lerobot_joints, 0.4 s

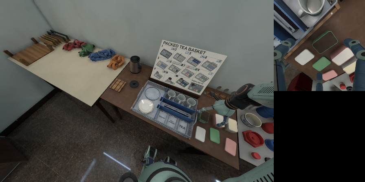R joints 11 22 111 3 40 57, 430 -88 115, -1 1 -100, 32 -95 -1, 127, tips 0 -71 147, 62 36 147, -62 36 147. Torso joints 263. Base. Head 28 58. Camera 34 243 698, 47 25 -85, 48 -88 0
{"j1.pos": 11.4, "j2.pos": 22.1, "j3.pos": 110.5, "j4.pos": 3.3, "j5.pos": 39.6, "j6.pos": 57.4, "grip.pos": 89, "thumb_x.pos": 0.0, "thumb_y.pos": -71.3, "thumb_z.pos": 147.0, "index_x.pos": 62.0, "index_y.pos": 35.8, "index_z.pos": 146.8, "middle_x.pos": -61.6, "middle_y.pos": 35.7, "middle_z.pos": 146.9, "t1.pos": 263.2, "forward.pos": 0.0, "left.pos": 0.0, "turn_left.pos": 0.0, "pan.pos": 28.4, "tilt.pos": 57.7}

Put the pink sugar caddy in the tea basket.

{"j1.pos": 21.3, "j2.pos": 28.5, "j3.pos": 99.3, "j4.pos": 4.6, "j5.pos": 44.5, "j6.pos": 54.2, "grip.pos": 89, "thumb_x.pos": 0.0, "thumb_y.pos": -71.2, "thumb_z.pos": 147.0, "index_x.pos": 62.2, "index_y.pos": 35.4, "index_z.pos": 146.7, "middle_x.pos": -62.0, "middle_y.pos": 35.5, "middle_z.pos": 146.8, "t1.pos": 263.2, "forward.pos": 0.0, "left.pos": 0.0, "turn_left.pos": 0.0, "pan.pos": 28.4, "tilt.pos": 57.7}
